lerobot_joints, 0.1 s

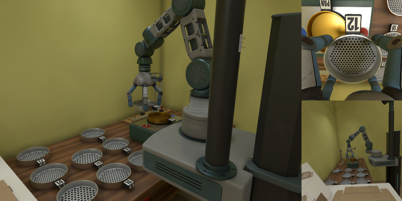R joints 61 -58 12 121 0 47 -48, 466 -157 189, 0 0 -100, 70 72 0, 117, tips 0 -66 157, 68 0 158, 0 70 158, -66 0 158. Torso joints 578. Base. Camera -235 576 478, 65 -72 -26, -74 -67 0
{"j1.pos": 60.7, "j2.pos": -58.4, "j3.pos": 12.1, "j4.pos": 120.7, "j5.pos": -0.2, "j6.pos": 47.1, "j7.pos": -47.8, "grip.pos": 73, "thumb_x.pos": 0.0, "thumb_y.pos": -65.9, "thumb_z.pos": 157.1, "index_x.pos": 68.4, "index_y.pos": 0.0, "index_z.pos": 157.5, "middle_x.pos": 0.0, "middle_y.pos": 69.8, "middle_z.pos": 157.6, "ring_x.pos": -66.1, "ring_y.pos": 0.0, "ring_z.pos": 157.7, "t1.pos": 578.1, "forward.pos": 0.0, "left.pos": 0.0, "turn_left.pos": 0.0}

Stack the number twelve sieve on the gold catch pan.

{"j1.pos": 66.0, "j2.pos": -56.7, "j3.pos": 12.0, "j4.pos": 123.7, "j5.pos": 0.1, "j6.pos": 44.5, "j7.pos": -55.0, "grip.pos": 64, "thumb_x.pos": 0.0, "thumb_y.pos": -49.1, "thumb_z.pos": 156.3, "index_x.pos": 42.4, "index_y.pos": 2.0, "index_z.pos": 156.5, "middle_x.pos": 0.0, "middle_y.pos": 41.8, "middle_z.pos": 155.7, "ring_x.pos": -41.4, "ring_y.pos": 2.0, "ring_z.pos": 155.6, "t1.pos": 578.1, "forward.pos": 0.1, "left.pos": 0.0, "turn_left.pos": 0.0}
